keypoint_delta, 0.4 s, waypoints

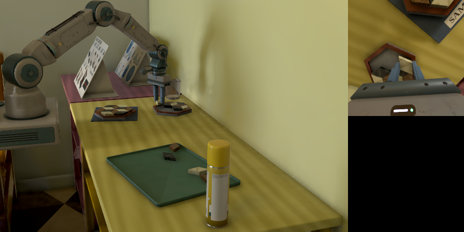R -67 541 1994, 1 100 1, -69 0 72, 32. Base. Camera 592, 0 30 95, 100 0 0

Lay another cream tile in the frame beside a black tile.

R500505499477500522522500477 B500500499
